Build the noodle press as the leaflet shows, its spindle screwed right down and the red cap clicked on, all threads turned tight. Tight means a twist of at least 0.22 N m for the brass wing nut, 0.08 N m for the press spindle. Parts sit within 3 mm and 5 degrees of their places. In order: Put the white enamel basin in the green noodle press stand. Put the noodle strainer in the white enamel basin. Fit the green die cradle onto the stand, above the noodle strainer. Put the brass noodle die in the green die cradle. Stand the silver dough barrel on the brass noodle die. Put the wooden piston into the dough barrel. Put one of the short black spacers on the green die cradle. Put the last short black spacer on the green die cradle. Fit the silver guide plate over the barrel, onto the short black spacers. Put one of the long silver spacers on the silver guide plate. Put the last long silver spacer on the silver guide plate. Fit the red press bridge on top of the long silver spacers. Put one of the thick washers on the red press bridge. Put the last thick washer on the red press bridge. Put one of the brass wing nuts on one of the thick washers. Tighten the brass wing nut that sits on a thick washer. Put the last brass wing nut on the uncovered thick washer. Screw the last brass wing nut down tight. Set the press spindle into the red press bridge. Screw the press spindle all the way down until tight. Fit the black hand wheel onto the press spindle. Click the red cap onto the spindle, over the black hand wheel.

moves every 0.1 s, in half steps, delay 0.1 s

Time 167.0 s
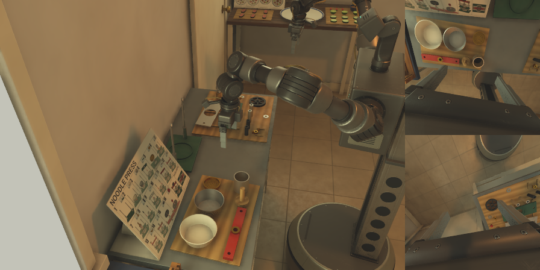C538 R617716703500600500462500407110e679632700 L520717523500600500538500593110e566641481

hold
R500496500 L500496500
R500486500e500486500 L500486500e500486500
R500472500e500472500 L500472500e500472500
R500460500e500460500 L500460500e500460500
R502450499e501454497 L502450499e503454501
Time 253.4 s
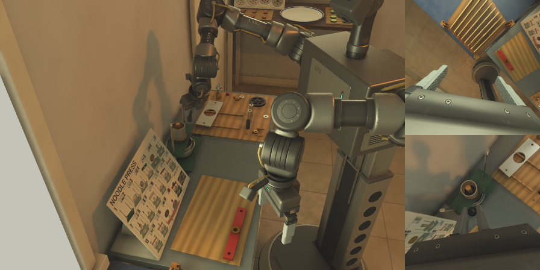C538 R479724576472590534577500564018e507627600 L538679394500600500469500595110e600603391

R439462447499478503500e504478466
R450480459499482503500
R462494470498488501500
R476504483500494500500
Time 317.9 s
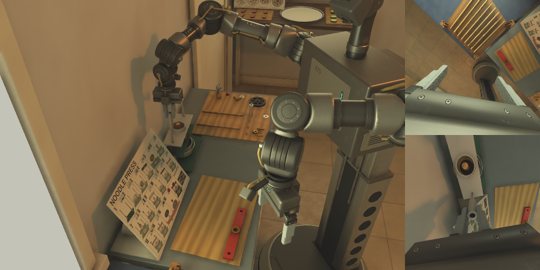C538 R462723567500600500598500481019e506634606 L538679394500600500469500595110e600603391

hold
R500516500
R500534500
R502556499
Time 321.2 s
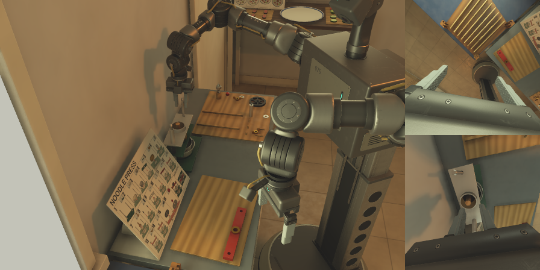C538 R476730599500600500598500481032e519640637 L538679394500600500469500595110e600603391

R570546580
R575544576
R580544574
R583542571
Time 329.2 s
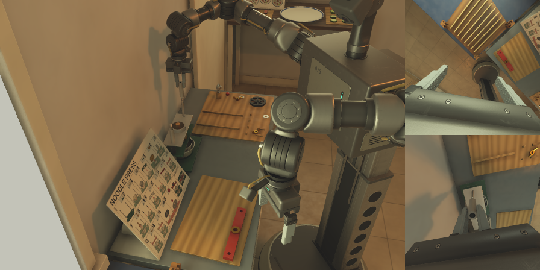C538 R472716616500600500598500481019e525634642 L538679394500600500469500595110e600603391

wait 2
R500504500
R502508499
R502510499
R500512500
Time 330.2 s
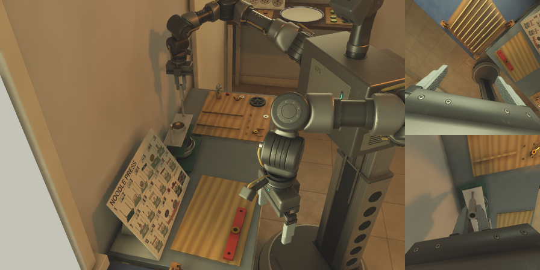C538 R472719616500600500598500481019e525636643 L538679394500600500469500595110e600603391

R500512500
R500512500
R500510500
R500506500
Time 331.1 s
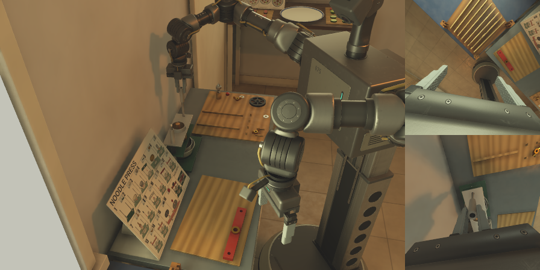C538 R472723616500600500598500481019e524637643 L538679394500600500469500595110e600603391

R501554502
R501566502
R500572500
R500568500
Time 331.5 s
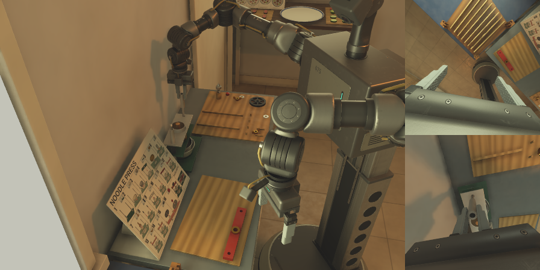C538 R472734616500600500598500481019e522644642 L538679394500600500469500595110e600603391

R500552500
R500534500
hold
R500504500
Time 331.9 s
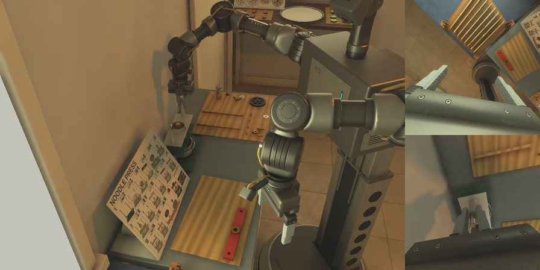C538 R472744616500600500598500481019e521648642 L538679394500600500469500595110e600603391

hold
hold
hold
R498500501
hold
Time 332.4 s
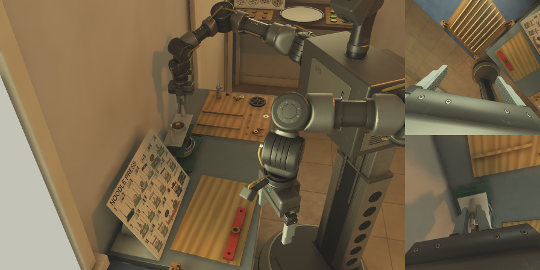C538 R472744616500600500598500481019e521648642 L538679394500600500469500595110e600603391

hold
R500500500
R500500500500500500513
hold
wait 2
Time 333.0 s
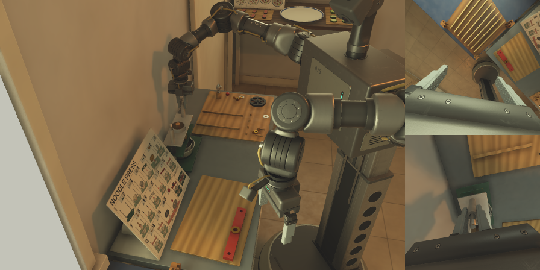C538 R472744616500600500598500481026e521648641 L538679394500600500469500595110e600603391

hold
R500498500
R502492499
R502478499
R502460499
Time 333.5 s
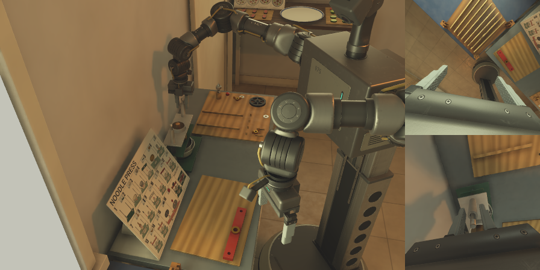C538 R472743616500600500598500481032e521647642 L538679394500600500469500595110e600603391

R500438496
R498422488
R496422474
R495432455
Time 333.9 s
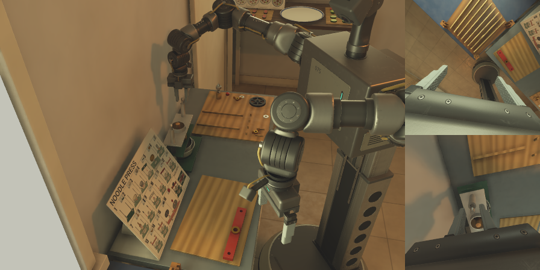C538 R472732615500600500598500481032e523643642 L538679394500600500469500595110e600603391

R497456431
R500482412502502499503
R506510399
R512528392500502500504
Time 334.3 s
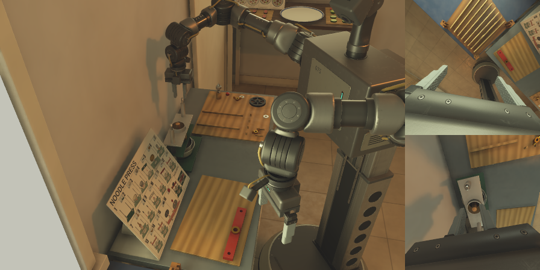C538 R471723603500600500598500480032e519638636 L538679394500600500469500595110e600603391

R517538390
R524544390497502499500e463516439
R532548393e465520438
R534550395498502501503e468520433
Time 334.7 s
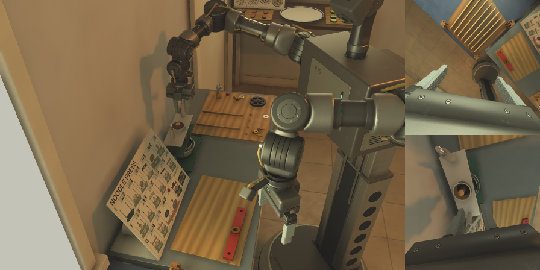C538 R475731578500600500598500479036e509641621 L538679394500600500469500595110e600603391

R537552398500504500500
R542552398
R545552399498502501500
R546552403498502501503
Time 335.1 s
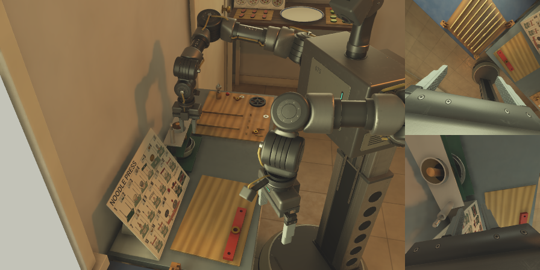C538 R482741557500600501597500477039e503648606 L538679394500600500469500595110e600603391

R550552403
R550552403500502500500e484536410
R550552403500502500500e489534406
R552550402500502500503
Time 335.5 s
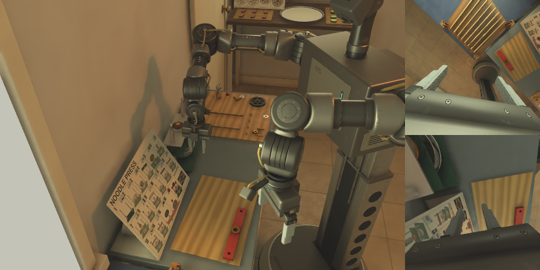C538 R492752538500600501597500475042e500655588 L538679394500600500469500595110e600603391

R553550404498502501500
R555550404498502501500
R553550404
R553548404500502500500
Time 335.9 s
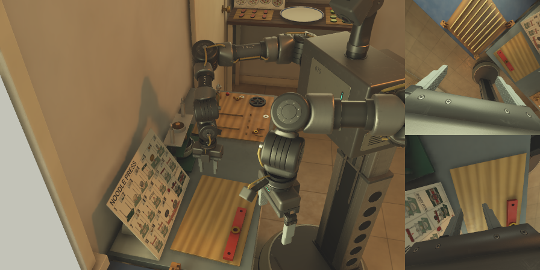C538 R503762518500600500597500474045e501665569 L538679394500600500469500595110e600603391

R552548402500502500500e527542399
R552546401498504501504e534540399
R552544401e541540401
R551544399500502500505e550540401
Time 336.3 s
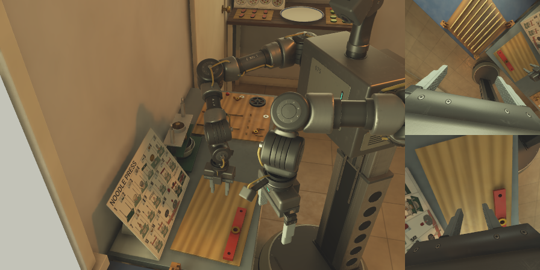C538 R513772499500600500596500472047e507674548 L538679394500600500469500595110e600603391

R544538404e555536404
R537534408498502501500e557534409
R528528423e552524428
R521522438
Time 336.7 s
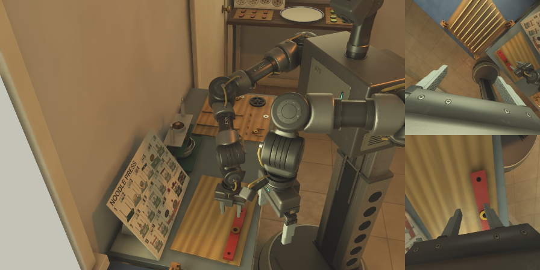C538 R521779480500600500596500471050e519680530 L538679394500600500469500595110e600603391

R514514458
R506508476500500500500
R501504491
hold
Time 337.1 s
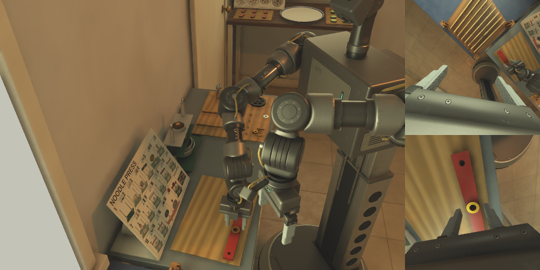C538 R524782472500600500596500470050e524682524 L538679394500600500469500595110e600603391

hold
hold
hold
R500516500
R498534501
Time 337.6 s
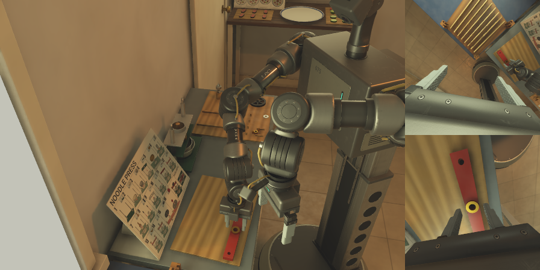C538 R523783472500600500596500470050e524683524 L538679394500600500469500595110e600603391

R500546500
R499540498
R500524500
hold
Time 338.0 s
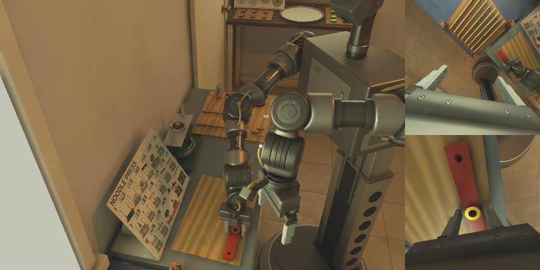C538 R523791472500600500596500470050e527688523 L538679394500600500469500595110e600603391

hold
R500500500
R500500500500500500460
R500500500500500500460
R500500500500500500460
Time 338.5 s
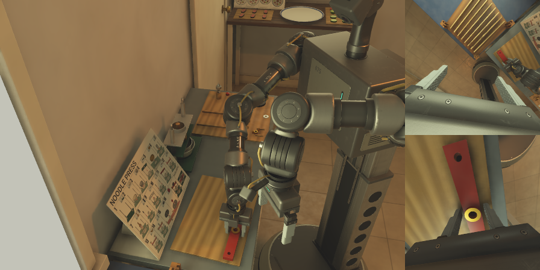C538 R523791472500600500596500471040e527689523 L538679394500600500469500595110e600603391

R500500500500500500460
hold
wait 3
R500494500
R499488503
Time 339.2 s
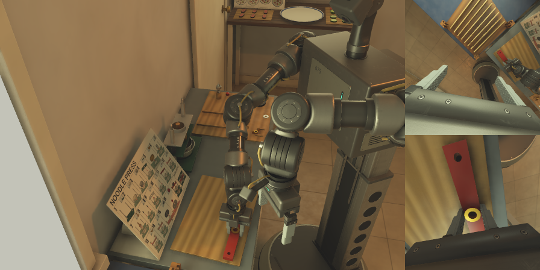C538 R523791472500600500596500471036e527688523 L538679394500600500469500595110e600603391

R497472508
R491456516
R483438533
R476430550
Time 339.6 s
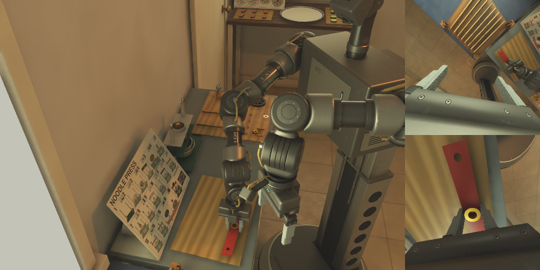C538 R522783475500600500596500471036e522683527 L538679393500600500469500595110e600603391

R468426568e437440570
R462426579500498500500e437438582
R457428589e441440591
R455434595500498500500e448444593
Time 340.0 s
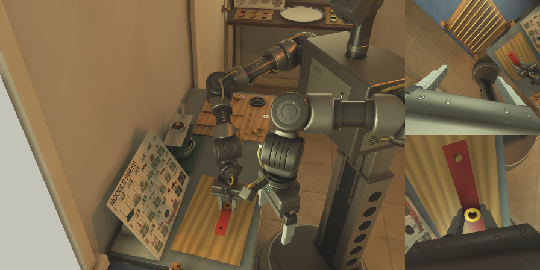C538 R514769489499600500596500471036e509672543 L538679394500600500469500595110e600603391

R453436595501496497500
R454438597
R455442599
R455444599500498500500
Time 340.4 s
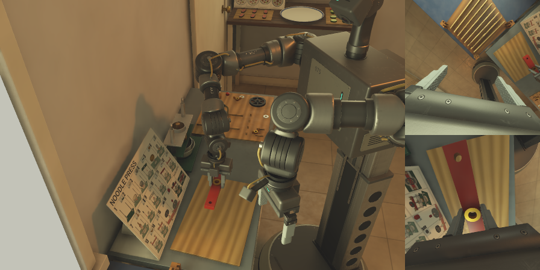C538 R505757509500600500596500473036e502662563 L538679394500600500469500595110e600603391

R455444599e485450600 Le499500498
R455446599500496500500e494450595
R454448602
R453450600502498499500
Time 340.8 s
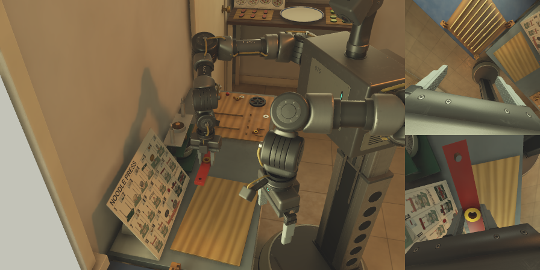C538 R497748526500600500597500475036e500654579 L538679394500600500470500595110e600603391

R454450602502498499500
R453450600
R454452602500498500500e520466591
R454452602500496500500e525454580
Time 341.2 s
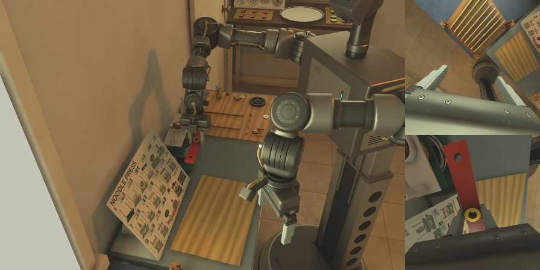C538 R487737549501600500597499477036e503646603 L538679394500600500469500595110e600603390

R454454602e528452573
R452456602e529458564
R452464604503498501500e528474562
R452468602e526484556
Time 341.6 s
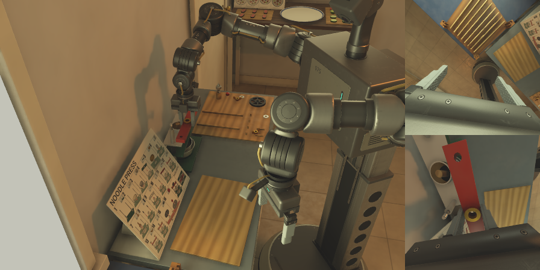C538 R477729570501600500598499479036e509638617 L538679394500600500469500595110e600603391

R454476597501498502500e523490549
R459486587500498500500
R468496568
R476502550
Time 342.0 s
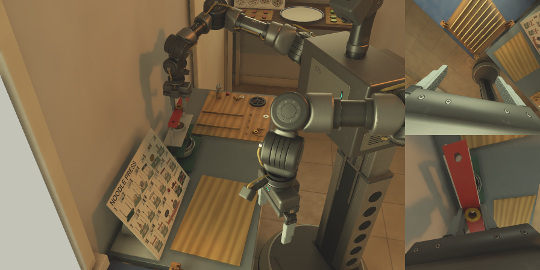C538 R469726587501600500598499480036e512637625 L538679394500600500469500595110e600603391

R486506529
R492504514
R498502505
hold
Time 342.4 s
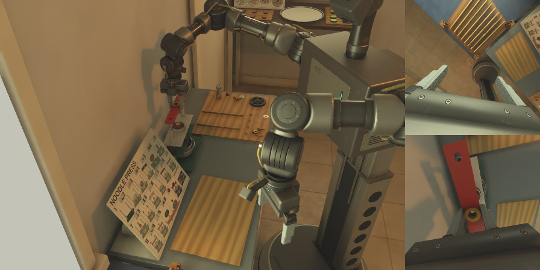C538 R467728591501600500598499480036e513638626 L538679394500600500469500595110e600603391

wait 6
R502496499
hold
R502496499
R502496499
hold
hold
R500498500
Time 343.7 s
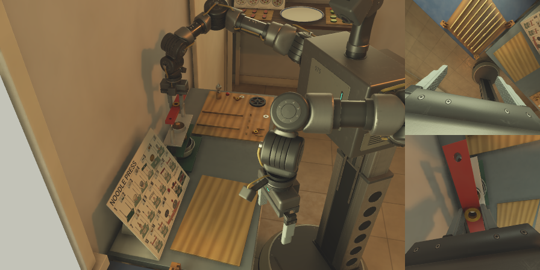C538 R467728591500600500598500480036e513638626 L538679394500600500469500595110e600603391

R500502500
R503506501503500501500
R503510501
R502510499
R502510499
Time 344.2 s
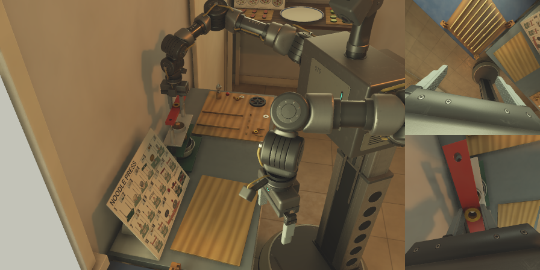C538 R467730592500600501598500480036e512640626 L538679394500600500469500595110e600603391

R502508499
R500510500
R500510500
R500510500
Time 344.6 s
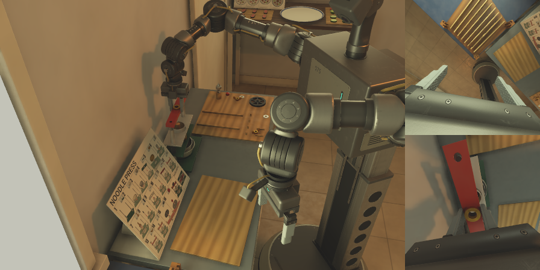C538 R467732592500600501598500480036e512641626 L538679394500600500469500595110e600603391

R502508499
R502508499
R502508499
R502510499
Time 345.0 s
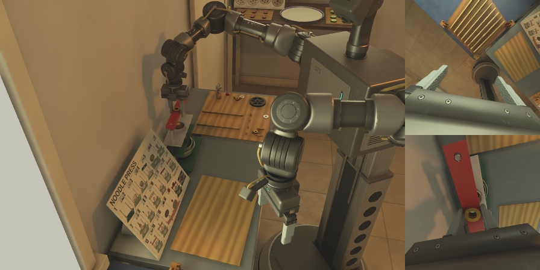C538 R467735592500600501598500480036e512642626 L538679394500600500469500595110e600603391

R502510499
R502510499
R500508500
R500504500
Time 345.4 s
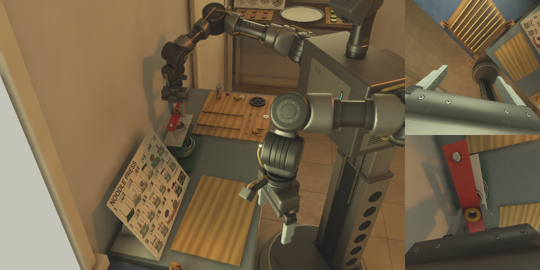C538 R467737591500600501598500480036e511644626 L538679394500600500469500595110e600603391

hold
R503500501
hold
hold
R501502502502500499512
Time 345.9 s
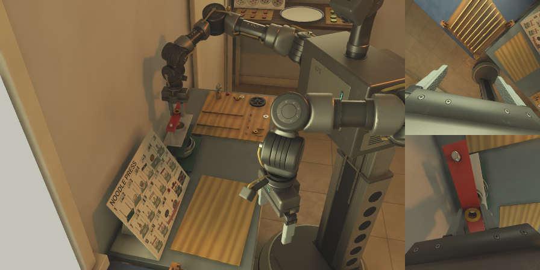C538 R467737591500600501598500480036e511644626 L538679394500600500469500595110e600603391

hold
hold
hold
R500498500
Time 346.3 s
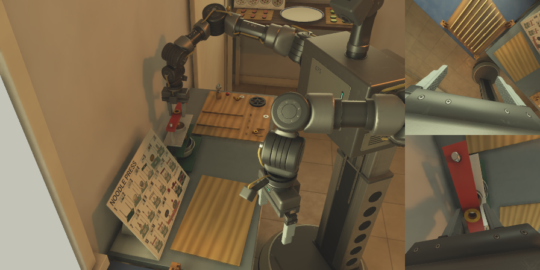C538 R467738592500600501598500480048e511644626 L538679394500600500469500595110e600603391

R500492500
R502482499
R502466499e504478500
R506452504e508470505
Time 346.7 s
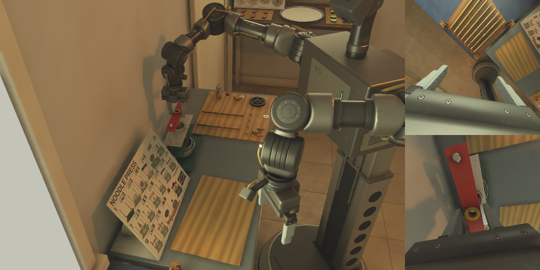C538 R467735592500600501598500480048e512642626 L538679394500600500469500595110e600603391

R513444512e518466519
R526450524e526472535
R543468539
R558494550499502498500
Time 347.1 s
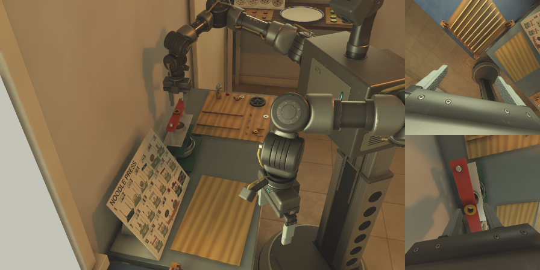C538 R472725596500600501598501480048e517637632 L538679393500600500469500595110e600603391

R571522561499504498500
R578542564500504500500
R582552563500504500500
R585556559500504500500e560540571
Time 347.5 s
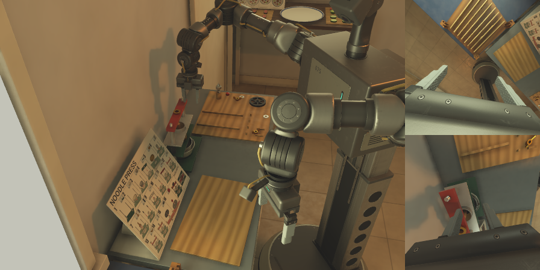C538 R487732608500600501598501478048e527643648 L538679394500600500469500595110e600603390

R586556557499504498500e565538569
R586556557499504498497
R588558556500504500500
R588556556500504500500
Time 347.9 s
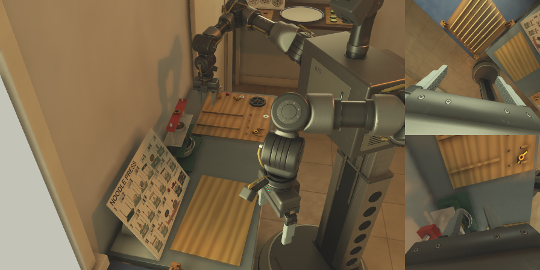C538 R502742618500600501597500475048e537649658 L538679394500600500469500595110e600603391

R590554555500506500500
R590554555
R591552553500504500500
R593552552500504500500e597530540
